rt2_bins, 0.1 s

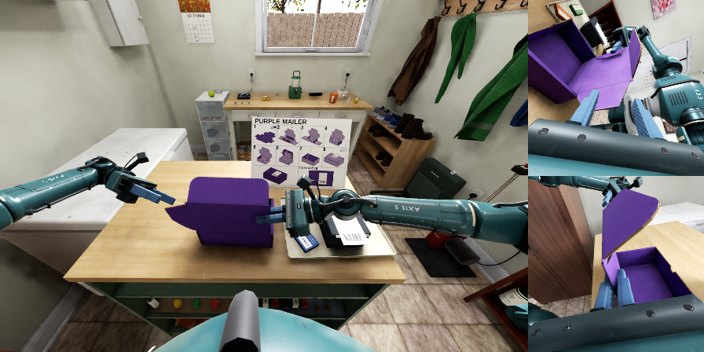R 410 -27 164, 19 93 -33, 98 -16 10, 7. L 467 231 197, -41 -89 -20, -61 11 78, 55. Base. Camera 114 -8 540, 78 -7 -63, -9 -100 0

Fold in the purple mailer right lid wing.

0 128 128 128 128 128 128 254 122 132 124 124 101 130 128 128 128 128
